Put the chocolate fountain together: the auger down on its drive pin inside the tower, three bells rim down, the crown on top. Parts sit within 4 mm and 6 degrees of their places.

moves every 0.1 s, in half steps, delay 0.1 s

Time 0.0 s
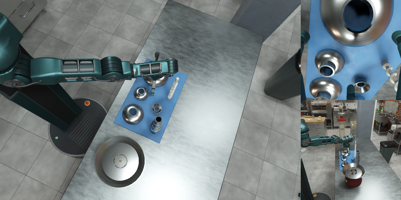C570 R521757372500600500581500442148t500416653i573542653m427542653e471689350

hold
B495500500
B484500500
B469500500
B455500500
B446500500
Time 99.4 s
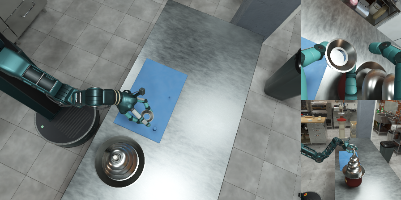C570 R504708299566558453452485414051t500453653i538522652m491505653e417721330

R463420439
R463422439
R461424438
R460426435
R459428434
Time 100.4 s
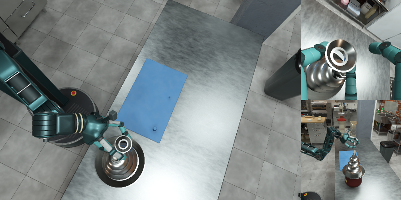C570 R482672264566558453452485414051t500453653i538522652m491505653e412693300

R471500452
R484510471498502499500
R492510489
hold
hold
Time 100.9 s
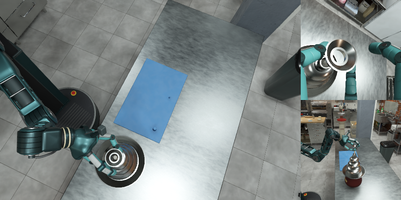C570 R477673256566558452451484414051t500453653i538522652m491505653e408693296

R500500500
R500502500
R499506502499500497500
R499512506498500495500
R498520508495500493500
R497524505495500493500
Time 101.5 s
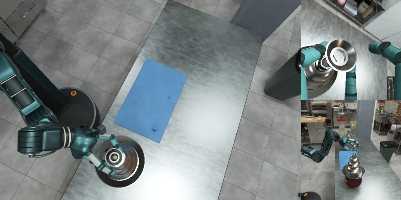C570 R477675257567555451451485414051t500453653i538522652m491505653e407697297

R499534502498500495500
R500542500
R500538500
R500528500
R500520500
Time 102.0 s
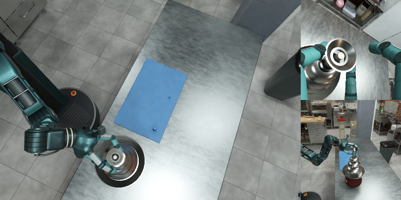C570 R477684257569553450450485415051t500453653i538522652m491505653e405706300

R499516502
R499514502
R500512500
R500512500
R500512500
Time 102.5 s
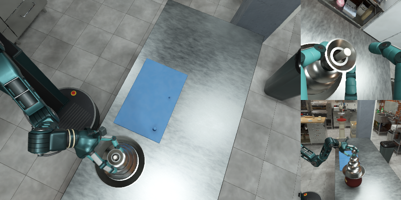C570 R477688258569552450450485415051t500453653i538522652m491505653e404709301

R500508500
hold
hold
Rt500479499m497502500
Rt500475497m495503500
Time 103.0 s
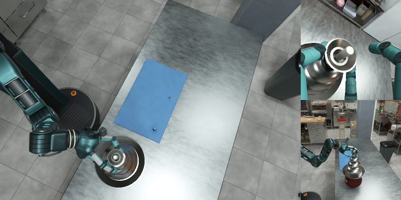C570 R477689258569552450450485415052t500451654i538522652m492505653e403710301

Rt500475497m493504500
Rt500482497m494504501
Rt500493500m499501500
Rt500497501m502499500
Rt500501502
